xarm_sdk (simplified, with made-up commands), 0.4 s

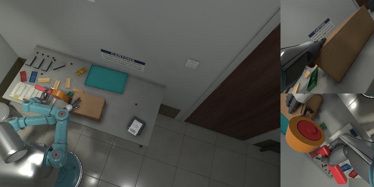R 597 39 175, 98 -18 -5, -6 -10 -99, 15, tips 19 33 123, 19 66 126, 4 61 125. L 516 -170 46, 38 -27 -88, -74 48 -47, 29, tips 55 -104 74, 26 -143 98, 4 -154 102. Base. Camera -28 -658 1758, 41 -3 -91, 11 -99 8
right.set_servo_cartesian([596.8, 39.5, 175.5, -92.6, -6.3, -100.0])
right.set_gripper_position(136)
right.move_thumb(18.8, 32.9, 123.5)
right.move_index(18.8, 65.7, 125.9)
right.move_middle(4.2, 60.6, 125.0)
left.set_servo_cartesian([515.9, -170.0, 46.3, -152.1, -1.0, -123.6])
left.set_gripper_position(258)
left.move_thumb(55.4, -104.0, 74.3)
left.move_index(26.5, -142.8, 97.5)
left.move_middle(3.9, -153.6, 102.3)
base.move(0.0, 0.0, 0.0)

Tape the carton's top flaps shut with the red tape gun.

right.set_servo_cartesian([602.3, 35.0, 181.6, -92.5, -9.8, -100.5])
right.set_gripper_position(3)
right.move_thumb(6.5, 56.5, 113.3)
right.move_index(20.0, 42.4, 117.3)
right.move_middle(4.3, 53.7, 121.9)
left.set_servo_cartesian([518.8, -167.5, 34.6, -153.8, 0.0, -123.0])
left.set_gripper_position(243)
left.move_thumb(55.5, -103.2, 76.0)
left.move_index(26.0, -139.9, 100.5)
left.move_middle(3.8, -151.2, 104.3)
base.move(0.0, -0.1, 0.0)
